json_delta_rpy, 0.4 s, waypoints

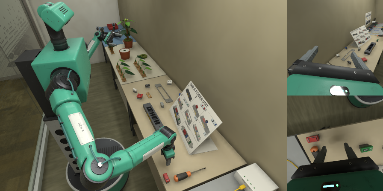R 532 -418 75, 0 0 -100, -17 99 0, 59. L 353 616 414, 85 -53 -7, -50 -75 -43, 110. Base. Camera 362 -911 942, 10 78 -62, 99 -16 -4

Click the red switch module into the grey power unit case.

{"right": {"position": {"x": -14.4, "y": -73.5, "z": 7.9}, "rotation": {"roll": 0.5, "pitch": -0.1, "yaw": 0.0}}, "left": {"position": {"x": -0.5, "y": -0.5, "z": 0.5}, "rotation": {"roll": 0.0, "pitch": -0.1, "yaw": 0.0}}}
